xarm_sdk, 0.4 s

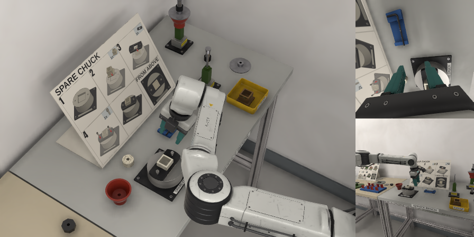R 806 -425 102, 21 -11 -97, -86 46 -24, 48. Base. Camera 725 520 1320, 4 -64 -77, -100 -7 0
arm.set_servo_cartesian([806.0, -424.7, 102.5, -166.4, 0.2, -118.3])
arm.set_gripper_position(434)
base.move(0.0, 0.0, 0.0)

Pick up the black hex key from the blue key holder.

arm.set_servo_cartesian([789.7, -511.5, 74.4, -151.1, 0.2, -118.3])
arm.set_gripper_position(117)
base.move(-0.1, 0.1, 0.0)
